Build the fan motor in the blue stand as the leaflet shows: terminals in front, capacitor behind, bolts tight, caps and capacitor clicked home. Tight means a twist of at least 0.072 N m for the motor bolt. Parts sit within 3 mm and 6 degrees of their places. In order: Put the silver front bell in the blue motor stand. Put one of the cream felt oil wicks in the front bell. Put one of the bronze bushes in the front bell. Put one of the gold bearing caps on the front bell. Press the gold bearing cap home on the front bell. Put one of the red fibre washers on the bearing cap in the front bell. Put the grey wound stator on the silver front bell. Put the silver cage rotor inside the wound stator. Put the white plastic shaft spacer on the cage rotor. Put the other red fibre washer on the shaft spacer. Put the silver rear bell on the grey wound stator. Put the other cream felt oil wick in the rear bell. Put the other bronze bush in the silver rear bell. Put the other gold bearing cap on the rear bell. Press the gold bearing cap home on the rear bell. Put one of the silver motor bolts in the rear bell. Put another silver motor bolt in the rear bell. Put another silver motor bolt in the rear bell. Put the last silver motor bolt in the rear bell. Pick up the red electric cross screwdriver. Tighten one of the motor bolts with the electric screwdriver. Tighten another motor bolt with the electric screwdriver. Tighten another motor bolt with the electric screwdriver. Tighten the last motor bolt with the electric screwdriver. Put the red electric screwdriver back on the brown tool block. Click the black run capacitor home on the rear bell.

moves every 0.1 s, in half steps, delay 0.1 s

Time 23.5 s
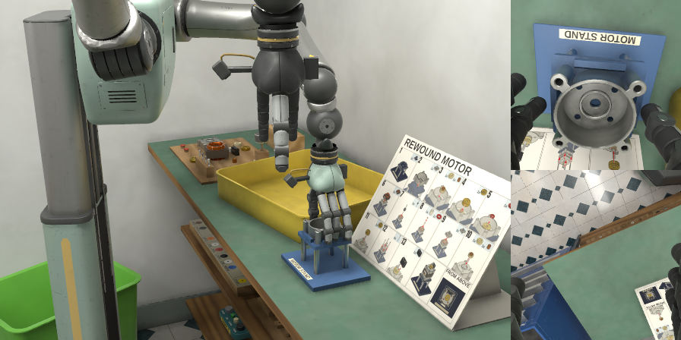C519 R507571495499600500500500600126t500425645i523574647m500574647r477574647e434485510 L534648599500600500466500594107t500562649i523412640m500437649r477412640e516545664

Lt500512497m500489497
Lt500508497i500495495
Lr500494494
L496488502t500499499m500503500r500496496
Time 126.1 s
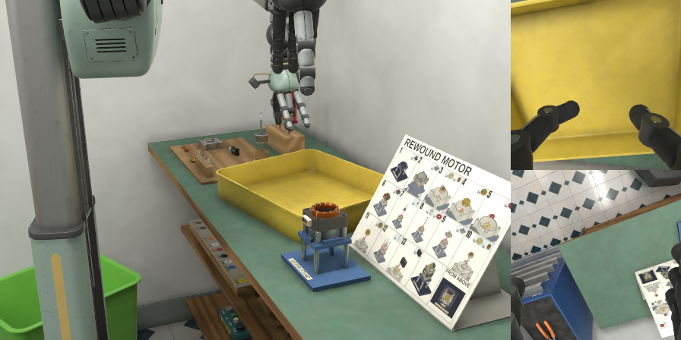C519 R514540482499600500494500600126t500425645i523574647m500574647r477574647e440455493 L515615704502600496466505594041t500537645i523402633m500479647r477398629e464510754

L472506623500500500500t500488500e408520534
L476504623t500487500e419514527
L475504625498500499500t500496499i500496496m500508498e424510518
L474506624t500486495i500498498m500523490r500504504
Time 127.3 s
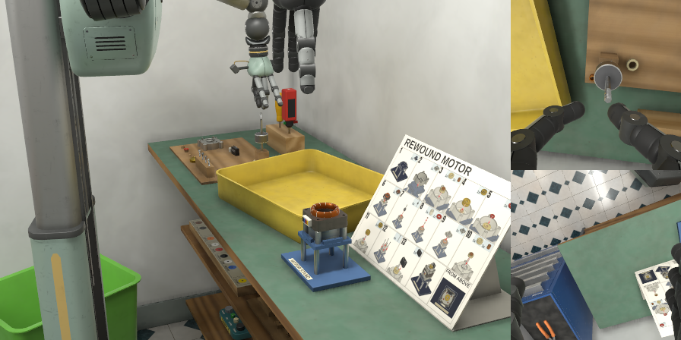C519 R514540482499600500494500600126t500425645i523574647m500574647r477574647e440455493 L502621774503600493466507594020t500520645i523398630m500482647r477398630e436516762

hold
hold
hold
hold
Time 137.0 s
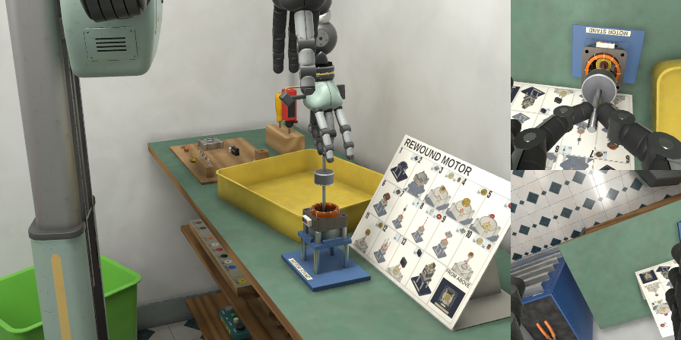C519 R514540482499600500494500600126t500425645i523574647m500574647r477574647e440455493 L534604600504600491466510594001t500509645i523421645m500491646r477422645e515505673

hold
hold
L497500501
L497504501
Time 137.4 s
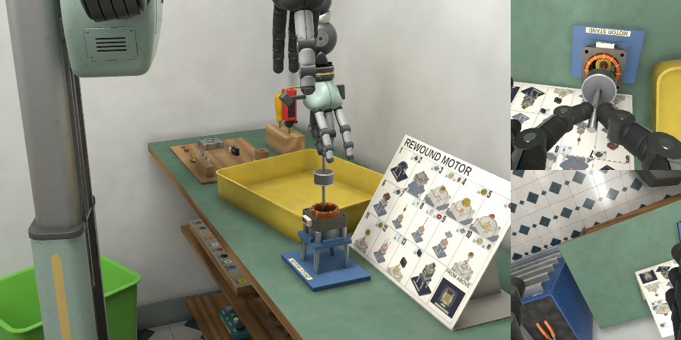C519 R514540482499600500494500600126t500425645i523574647m500574647r477574647e440455493 L534604600504600491466510594001t500509645i523421645m500491646r477422645e515505673

L496508502
L498508503
L498506503
L498506503
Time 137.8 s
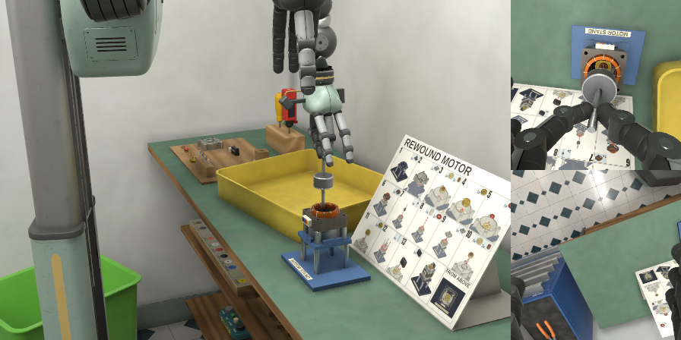C519 R514540482499600500494500600126t500425645i523574647m500574647r477574647e440455493 L534607600504600491466510594001t500509645i523421645m500491646r477422645e515507673

L496496502
hold
hold
hold
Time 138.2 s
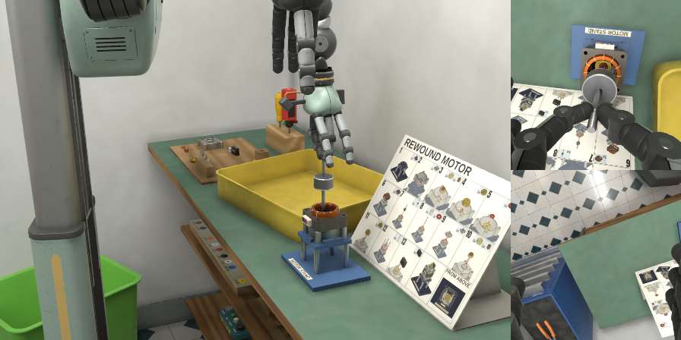C519 R514540482499600500494500600126t500425645i523574647m500574647r477574647e440456493 L534607600504600491466510594001t500509645i523421645m500491646r477422645e515507673

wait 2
L496494502
L498486503
L499480502
L499484502
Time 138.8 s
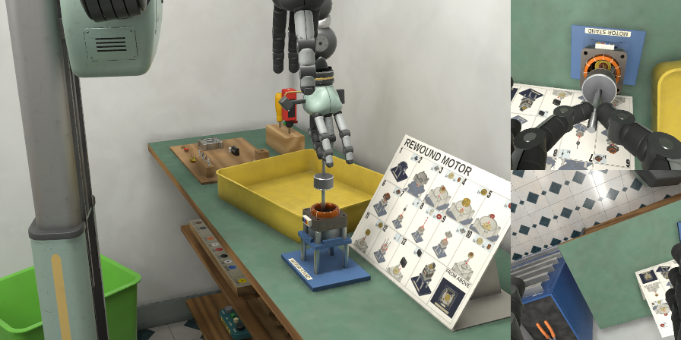C519 R514540482499600500494500600126t500425645i523574647m500574647r477574647e440455493 L534606600504600491466510594001t500509645i523421645m500491646r477422645e515506673

hold
hold
hold
L495498501
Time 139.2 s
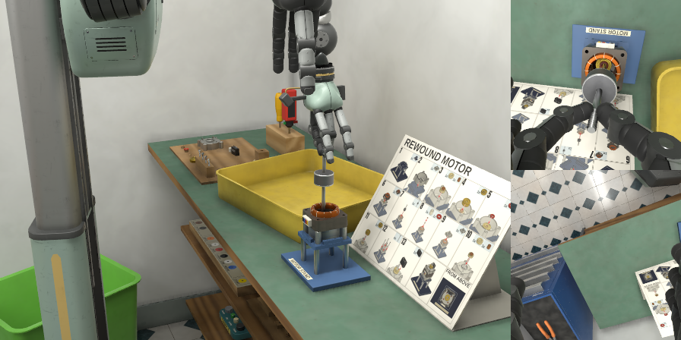C519 R514540482499600500494500600126t500425645i523574647m500574647r477574647e440455493 L534605600504600491466510594001t500509645i523421645m500491646r477422645e515505673

L493502500
L495504501
L496506502
L496508502
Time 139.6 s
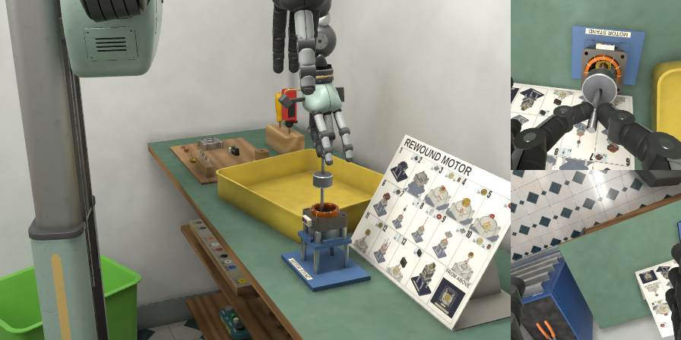C519 R514540482499600500494500600126t500425645i523574647m500574647r477574647e440455493 L533606600504600491466510594001t500509645i523421645m500491646r477422645e515506673

L496508502
L496508502
L496506502
L496502502
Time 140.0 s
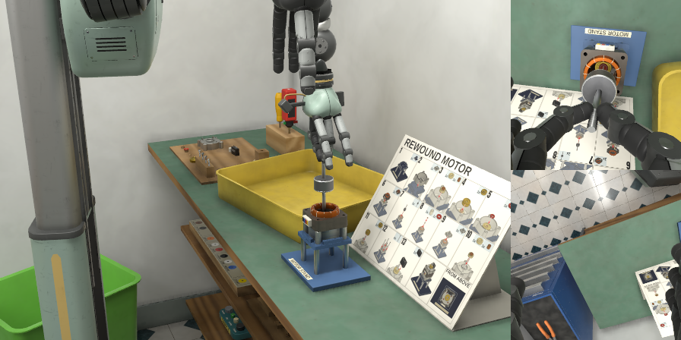C519 R514540482499600500494500600126t500425645i523574647m500574647r477574647e440455493 L533609600504600491466510594001t500509645i523421645m500491646r477422645e515508672

hold
hold
L499504502t500478488m500537474
L499512502
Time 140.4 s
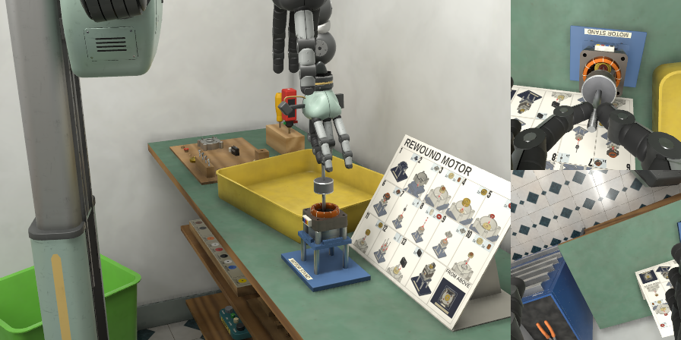C519 R514540482499600500494500600126t500425645i523574647m500574647r477574647e440455493 L533610600504600491466510594001t500509645i523421645m500491646r477422645e515509672

L499522502
L499528502
L498534503
L496536502
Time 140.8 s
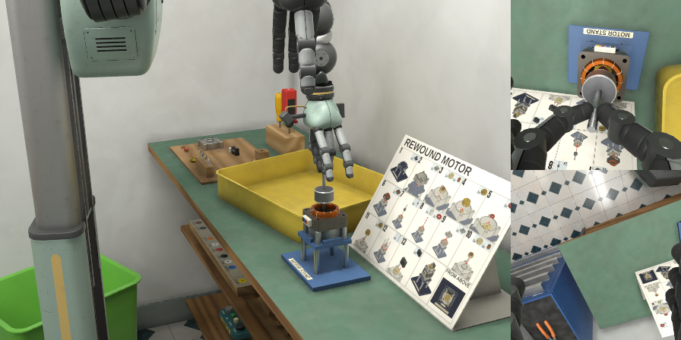C519 R514540482499600500494500600126t500425645i523574647m500574647r477574647e440455493 L533617600504600491466509594001t500509645i523421645m500491646r477422645e516513671

L496536502
L499534502
L499530502e499514486
L496522502
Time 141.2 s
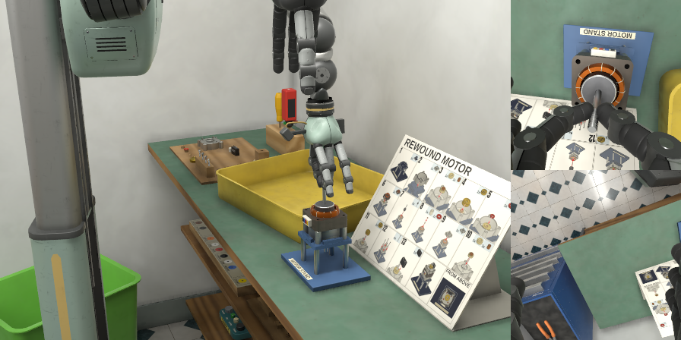C519 R514540482499600500494500600126t500425645i523574647m500574647r477574647e440455493 L534625600504600491466509594001t500509645i523421645m500491646r477422645e515518670

L496514502
L498508503
L499502502
hold
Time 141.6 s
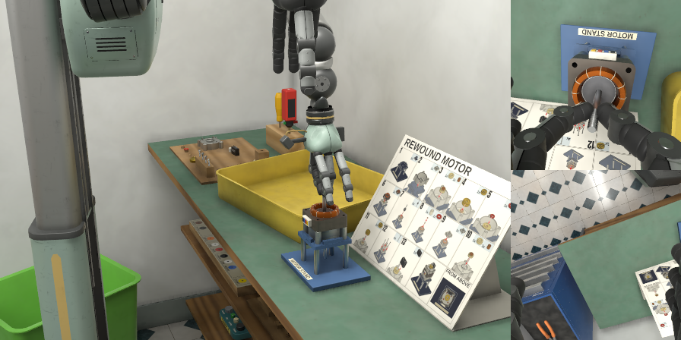C519 R514540482499600500494500600126t500425645i523574647m500574647r477574647e440455493 L534628600504600491466510594001t500509645i523421645m500491646r477422645e515520669

L496496502
L496496502
L497498501t500483491m500529482
Lt500494498m500511496
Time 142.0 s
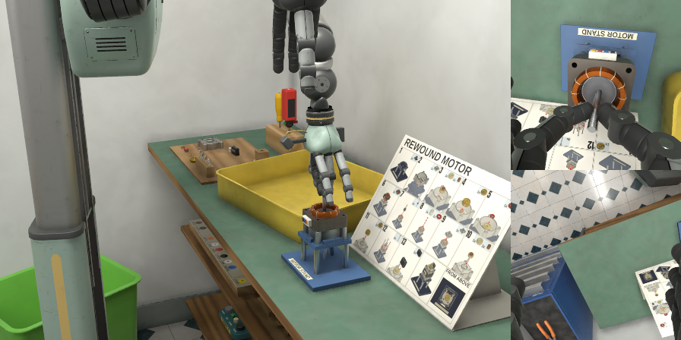C519 R514540482499600500494500600126t500425645i523574647m500574647r477574647e440455493 L534628600504600491466510594001t500509645i523421645m500491646r477422645e515520669

Lt500501500m500500501
Lm500499500
Lt500500499
Lt500500499m500500499
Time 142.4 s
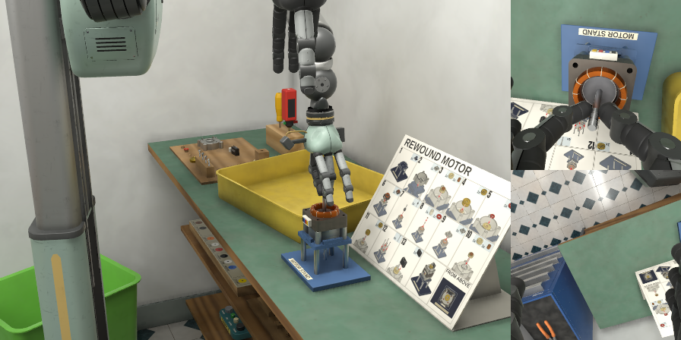C519 R514540482499600500494500600126t500425645i523574647m500574647r477574647e440455493 L534628599504600491466510594005t500512645i523421645m500488647r477422645e515520669

Lt500503499i500498499m500498499r500498499
Lt500508500i500491495m500493499r500491495
Lt500508500i500486492r500486493
Lt500505500i500483489m500496500r500482490
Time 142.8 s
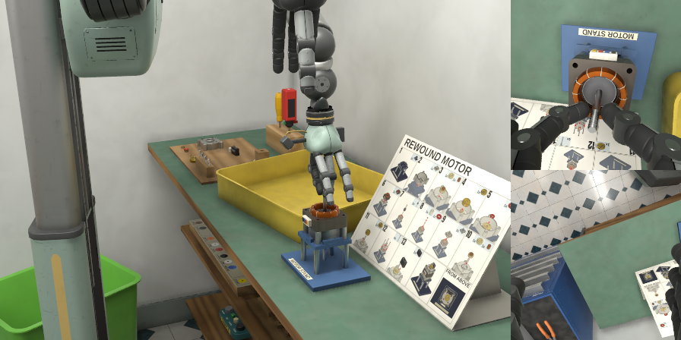C519 R514540482499600500494500600126t500425645i523574647m500574647r477574647e440455493 L534628599504600491466510594012t500515645i523417643m500485646r477418643e515520669

Li500487491
Lt500501500i500490492r500490492
Li500493495r500494495
hold
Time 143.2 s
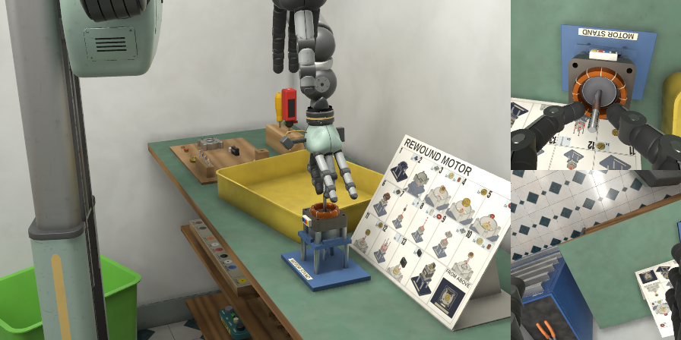C519 R514540482499600500494500600126t500425645i523574647m500574647r477574647e440455493 L534628599504600491466510594018t500519645i523400631m500483646r477402633e515520669

Li500498498
Lr500497497
Li500498498
L498494503i500496496
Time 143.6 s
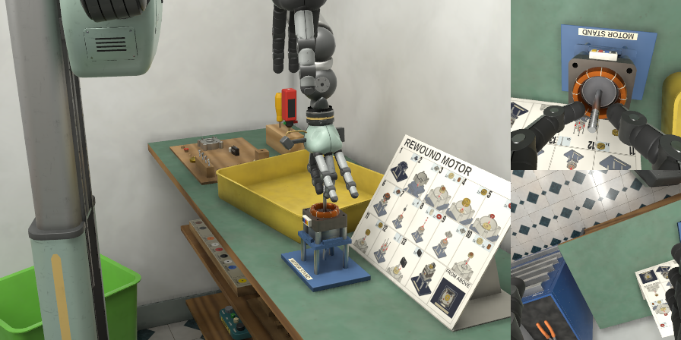C519 R514540482499600500494500600126t500425645i523574647m500574647r477574647e440455493 L534628599504600491466510594019t500519645i523401632m500483646r477399631e515520669

L498472503i500496496r500497497
L496448502
L496430502
L496430502
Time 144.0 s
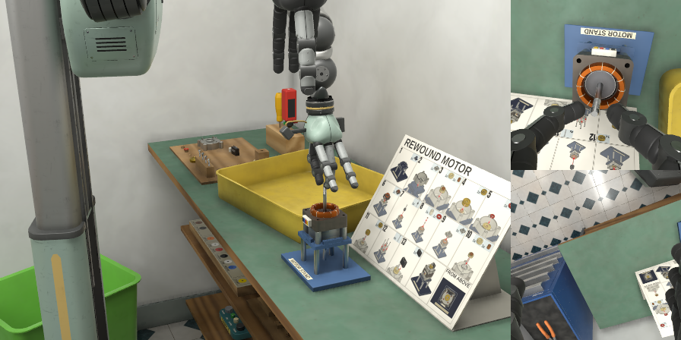C519 R514540482499600500494500600126t500425645i523574647m500574647r477574647e440455493 L534618600504600491466510594019t500519645i523401632m500483646r477400631e516514671

L496456502
L497484501
L499496502
hold
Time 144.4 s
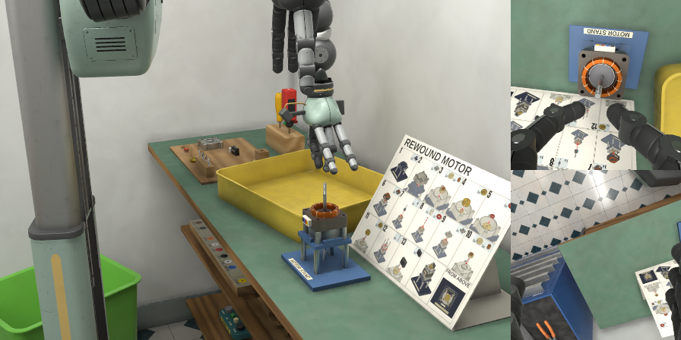C519 R514540482499600500494500600126t500425645i523574647m500574647r477574647e440455493 L533613600504600491466510594019t500519645i523401632m500483646r477400631e516511672

hold
hold
R496498502
R496504502
R496510502e507514500 Le499500497
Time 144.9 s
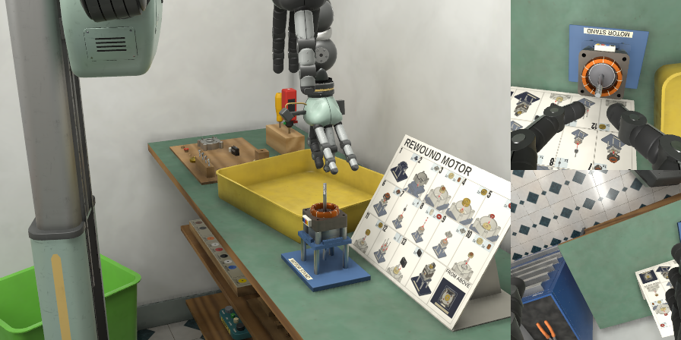C519 R514541482499600500494500600126t500425645i523574647m500574647r477574647e440456493 L533613600504600491466510594019t500519645i523401632m500483646r477400631e516511672

R496516502e506520501 Le498504499
R498520503e505526503 L497496501e500510500
R498524503e506528501 L499494502e499510502
R496530502e506534501 Le499512502
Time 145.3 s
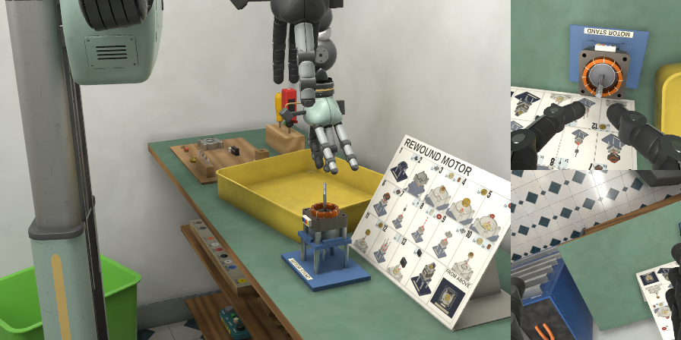C519 R514546482499600500494500600126t500425645i523574647m500574647r477574647e440461493 L534613600504600491466510594019t500519645i523401632m500483646r477400631e515512673

R496534502e506538501 Le499514502
R496538502e507540500 Le497516501
R496538502e507540500 Le497516501
R496538502e507540500 Le497516501
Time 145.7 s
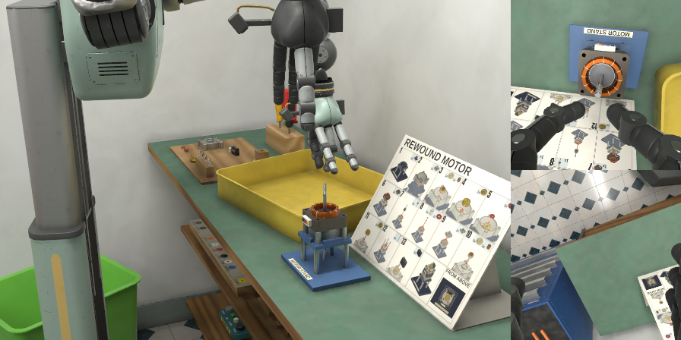C519 R514555482499600500494500600126t500425645i523574647m500574647r477574647e440470493 L534613600504600491466510594019t500519645i523401632m500483646r477400631e515516674

R496540502e507542500 L496498502e496518502
R498540503e507542500 Le496518502
R498536503e506540501 Le496518500
R496532502e506538501 Le496516500
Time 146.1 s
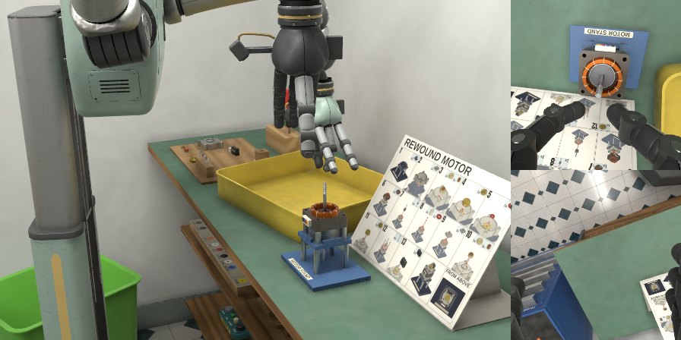C519 R514563482499600500494500600126t500425645i523574647m500574647r477574647e440476493 L534613600504600491466510594019t500519645i523401632m500483646r477400631e514518674

R496528502e506534501 Le496514500
R496522502e506526501 L496500502e497514498
R496518502e507520500 Le498512499
R498514503e507516500
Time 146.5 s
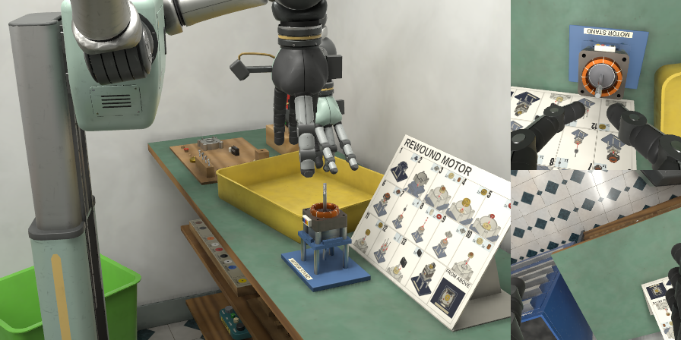C519 R514569482499600500494500600126t500425645i523574647m500574647r477574647e440484493 L533613600504600491466510594019t500519645i523401632m500483646r477400631e513522675

R498508503
hold
R497498501
hold
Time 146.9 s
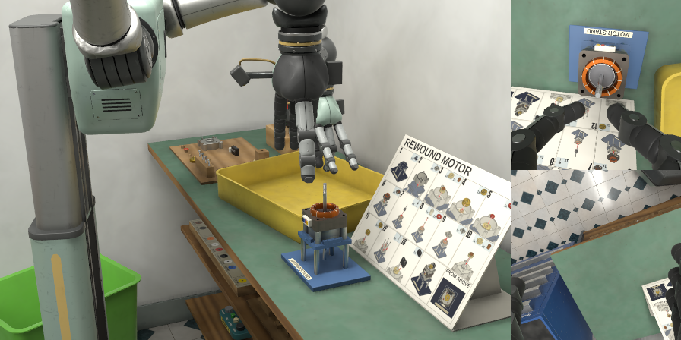C519 R514570482499600500494500600126t500425645i523574647m500574647r477574647e440485493 L533613600504600491466510594019t500519645i523401632m500483646r477400631e513522675

hold
L492504521500502500500t500502500m500498500e497490512
L487508541500504500500e494482534
L482510566500504500500e493486556
L475514585500506500500e491496574
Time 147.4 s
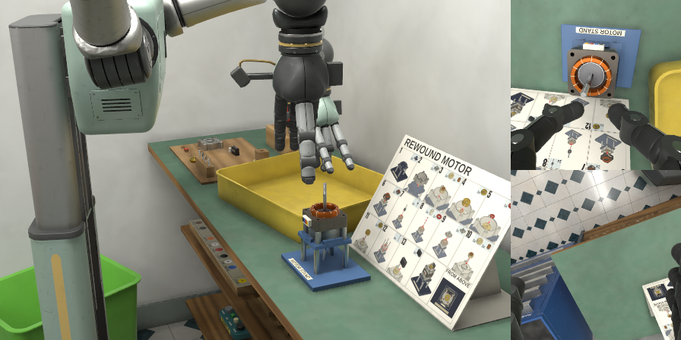C519 R514571481499600500494500600126t500425645i523574647m500574647r477574647e440486493 L531614607504600491468509594022t500521645i523401632m500481646r477400631e512520682

L471518604500510500500e486504594
L470522614500512500500e479508603
L468524621502512501500e471508601
L468522618502514501500e464508597
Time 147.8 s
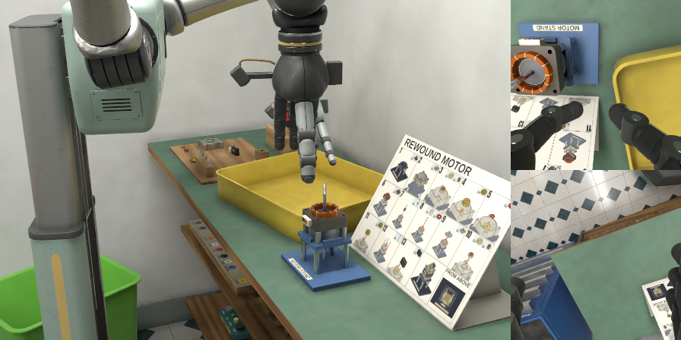C519 R514570482499600500494500600126t500425645i523574647m500574647r477574647e440486493 L525619632503600491476509597022t500521645i523401632m500481646r477400631e507521705

L467522615502514501500e458510596
L467524620503514499500
L467524622503516499500
L466524621502518501500
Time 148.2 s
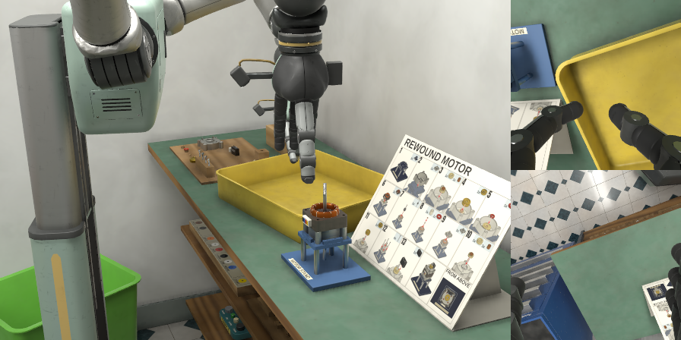C519 R514570482499600500494499600126t500425645i523574647m500574647r477574647e440486493 L518624657502600492487508599022t500521645i523401632m500481646r477400631e496524727

L466524621502518501500
L467524620504518500500
L467524620504518500500
L467524620503518499500
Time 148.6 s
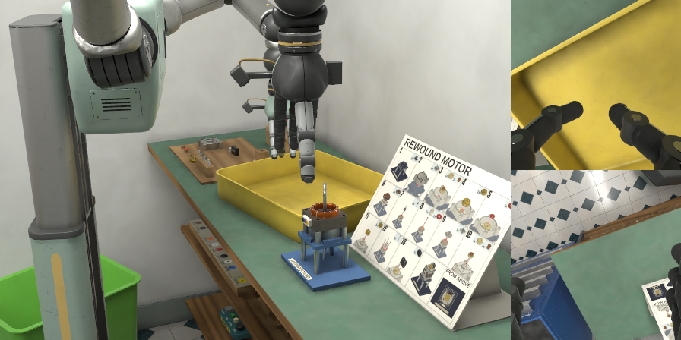C519 R514570482499600500494500600126t500425645i523574647m500574647r477574647e440486493 L512629679501600493499507600022t500521645i523401632m500481646r477400631e482528742

L468524621503520499500
L467522620503520499500
L465524619503520499500
L466524621503520499500
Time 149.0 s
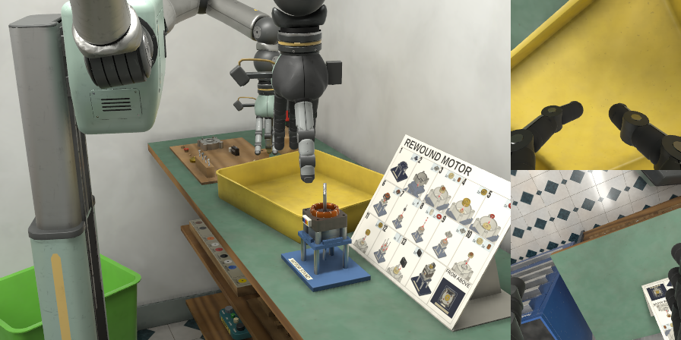C519 R514570482499600500494500600126t500425645i523574647m500574647r477574647e440486493 L505635708500600494516506599022t500521645i523401632m500481646r477400631e454537758

L466524617503520499500
L466526617504520500500
L466526617504520500500
L466524617503520499500
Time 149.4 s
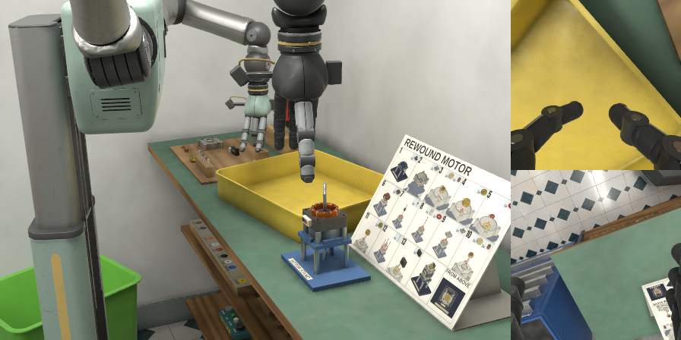C519 R514570482499600500494500600126t500425645i523574647m500574647r477574647e440486493 L498641734499600496530504595022t500521645i523401632m500481646r477400631e435544762

L466524617503520499500
L468526618503520499500
L470524614504518498500
L466526617504518498500
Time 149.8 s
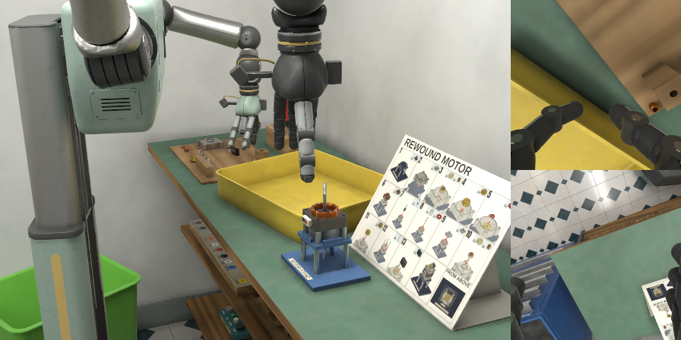C519 R514570482499600500494500600126t500425645i523574647m500574647r477574647e440486493 L491647760499600497543503590022t500521645i523401632m500481646r477400631e424548762

L467524615504518498500
L466524617503516499500
L467524615503516499500
L470526614504516498500
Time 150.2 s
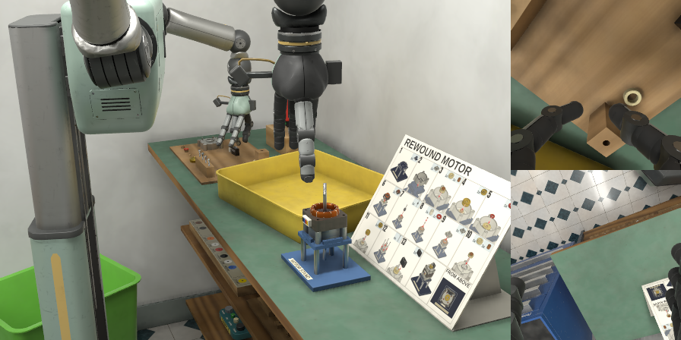C519 R514570482499600500494500600126t500425645i523574647m500574647r477574647e440486493 L484652785499600498554502584022t500521645i523401632m500481646r477400631e424548762

L469526616504514498500
L468524613503512499500
L469522607503510499500
L473520593503508499500
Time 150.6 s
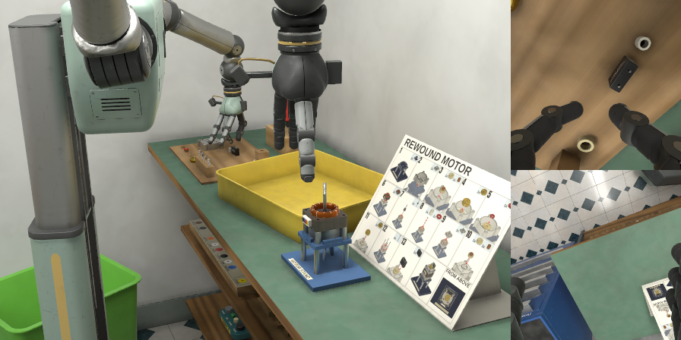C519 R514570482499600500494500600126t500425645i523574647m500574647r477574647e440486493 L477658810500600498562502578022t500521645i523401632m500481646r477400631e435548762

L479514571503506499500
L484508551503504499500
L490504529e526522492
Le509514496
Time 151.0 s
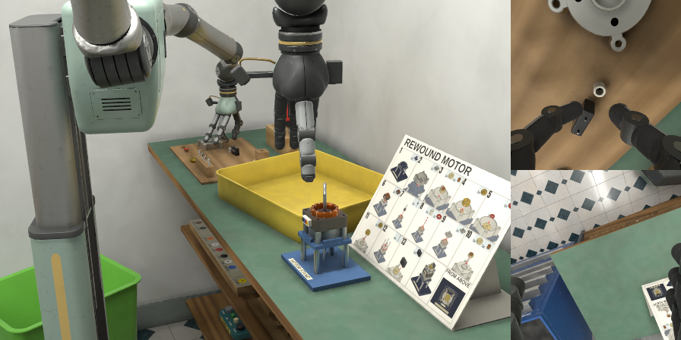C519 R514570482499600500494500600126t500425645i523574647m500574647r477574647e440486493 L474661822500600499565501576022t500521645i523401632m500481646r477400631e446554760

hold
hold
L499512497
L499526497
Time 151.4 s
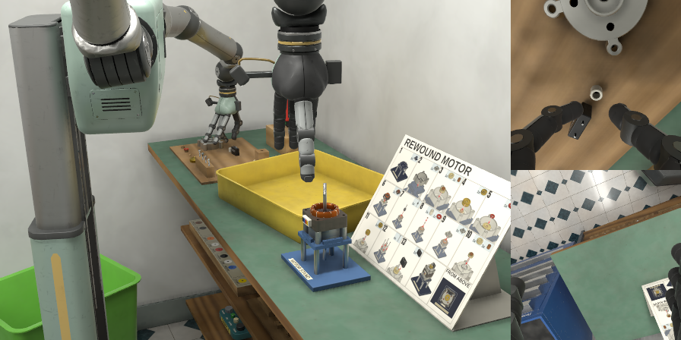C519 R514570482499600500494500600126t500425645i523574647m500574647r477574647e440486493 L474662822500600499564500576022t500521645i523401632m500481646r477400631e446555760

L499532497
L499532497
L501526498
L501516498
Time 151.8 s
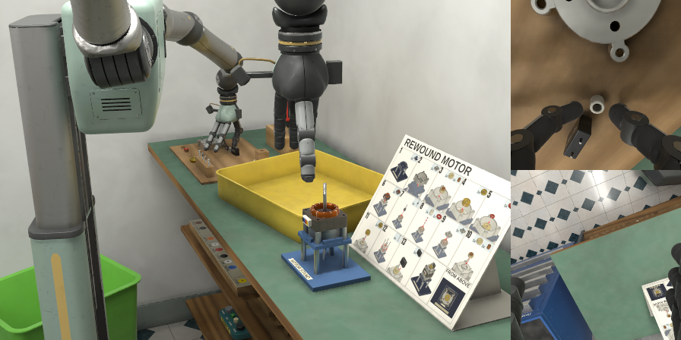C519 R514570482499600500494500600126t500425645i523574647m500574647r477574647e440486493 L474669822500600499564501577022t500521645i523401632m500481646r477400631e449559759

L499508497
hold
hold
hold
